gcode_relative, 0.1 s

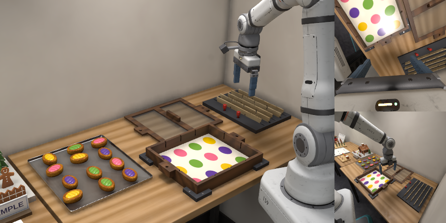R 62 -439 236, 0 0 -100, 0 -100 0, 110. Base. Camera 758 840 869, -27 -85 -46, -95 30 1

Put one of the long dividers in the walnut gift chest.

G91 G1 X-0.7 Y0.0 Z0.0
M100 (base) -8.7 -0.4 -0.4
